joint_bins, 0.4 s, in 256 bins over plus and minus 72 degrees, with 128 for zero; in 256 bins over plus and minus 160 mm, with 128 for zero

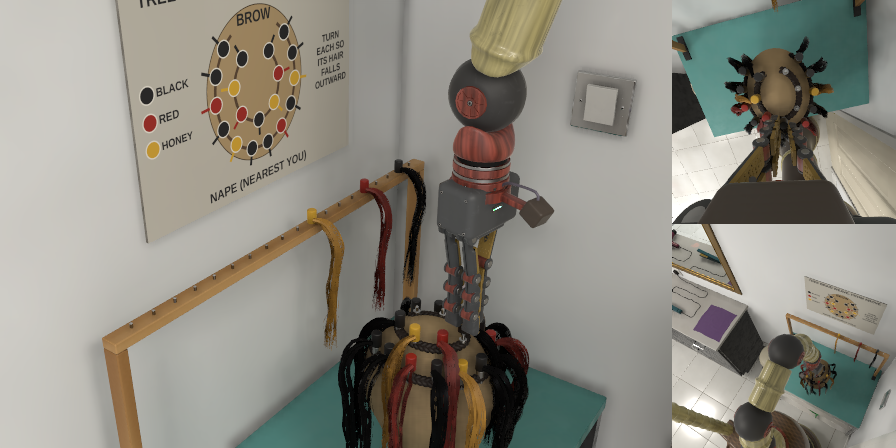R joints -10 16 48 99 -1 17 12, 471 74 1021, 0 -1 -100, -2 -100 1, 12. Torso joints 477. Base. Camera 15 746 1543, 64 -62 -45, -70 -72 0

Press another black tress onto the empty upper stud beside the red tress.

128 129 128 127 128 127 128 0 128 128 128 128
